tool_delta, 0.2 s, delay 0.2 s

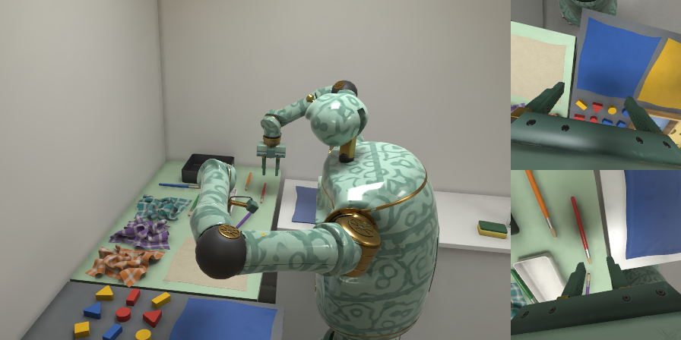R 82 738 1655, 0 100 -1, 100 0 -9, 39. L -76 653 958, 0 100 0, -15 0 -99, 110. Base. Camera 857, 1 40 91, 100 -3 0

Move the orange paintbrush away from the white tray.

R500500500 L515526500500500500500 B514476500
